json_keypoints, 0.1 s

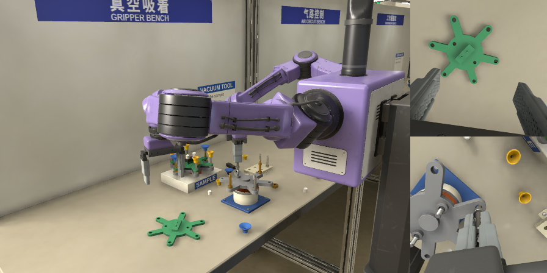R 457 -34 140, 0 0 -100, 77 -63 0, 8. L 449 337 197, 0 0 -100, 40 92 0, 94. Base. Camera -254 926 585, 64 -71 -29, -75 -67 -3
{"right": {"points": [456.7, -34.4, 259.5, 445.9, -25.7, 139.5, 467.3, -43.2, 139.5]}, "left": {"points": [449.2, 336.7, 317.0, 471.9, 389.0, 197.0, 426.5, 284.5, 197.0]}, "base": [0.0, 0.0, 0.000]}

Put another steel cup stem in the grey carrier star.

{"right": {"points": [456.0, -35.1, 247.2, 448.3, -28.8, 127.2, 463.8, -41.4, 127.2]}, "left": {"points": [449.0, 336.6, 317.0, 471.7, 388.9, 197.0, 426.2, 284.4, 197.0]}, "base": [0.1, 0.0, 0.000]}
